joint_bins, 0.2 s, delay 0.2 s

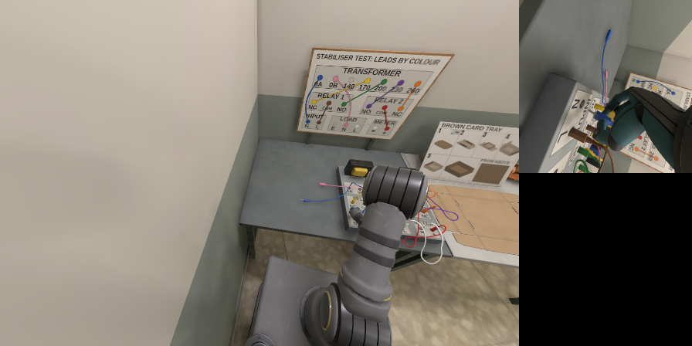R joints 0 42 -30 136 -32 -67 -45, 457 -155 84, 61 -55 -57, 67 75 0, 1, tips 15 28 90, 17 47 92, 5 38 53. Torso joints 596. Base. Camera 14 178 763, 62 17 -77, 26 -97 0

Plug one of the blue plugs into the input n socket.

128 128 128 128 128 128 128 0 128 128 128 128 128 128 128 128 128 128 128 128 128
